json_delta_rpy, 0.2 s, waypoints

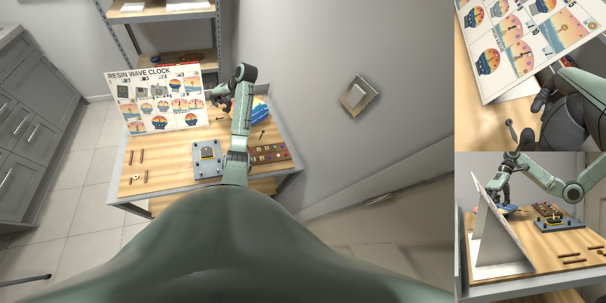R 725 6 93, 0 0 -100, 67 74 0, 16, tips 22 31 129, 23 81 130, 8 52 89, -14 48 79. Base. Camera 99 -3 666, 53 -2 -85, -4 -100 0

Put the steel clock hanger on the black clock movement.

{"arm": {"position": {"x": 28.5, "y": 10.8, "z": -1.1}, "rotation": {"roll": 0.0, "pitch": 0.0, "yaw": -1.5}, "thumb": {"thumb_x": -0.1, "thumb_y": -0.1, "thumb_z": 0.0}, "index": {"index_x": -0.5, "index_y": 0.9, "index_z": -0.1}, "middle": {"middle_x": 0.0, "middle_y": 0.0, "middle_z": 0.9}, "ring": {"ring_x": 0.0, "ring_y": 0.1, "ring_z": 0.0}}}
